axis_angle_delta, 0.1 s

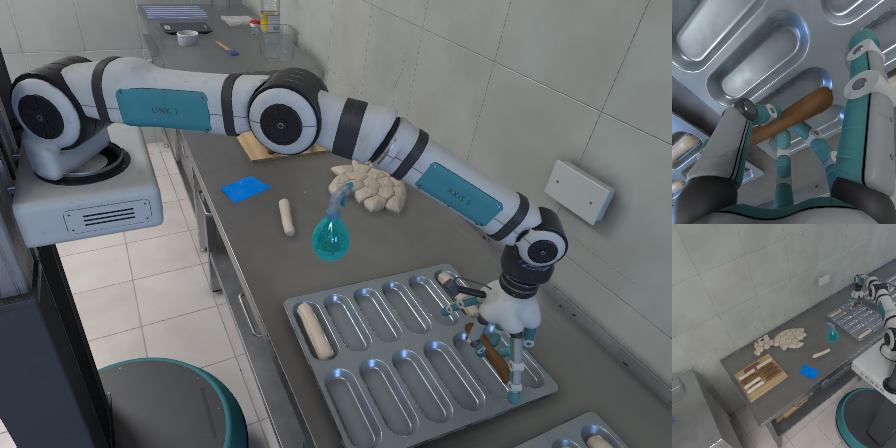R 657 -431 822, -1 0 -100, 100 -4 -1, 23, tips 0 -19 147, 99 -32 140, 12 16 146, -12 16 145, -99 -32 140. Base. Camera 121 -796 1467, 39 72 -58, 90 -42 8

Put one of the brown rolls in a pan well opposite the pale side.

position: 0.0 0.0 -0.6; rotation: -0.95 -0.31 -0.10 0.3; gripper: 0.8; thumb: 0.0 0.4 -0.2; index: 0.0 0.0 0.0; middle: -0.1 -0.3 -0.2; ring: 0.0 -0.2 -0.1; little: 0.0 0.0 0.0
base: 0.0 0.0 0.0
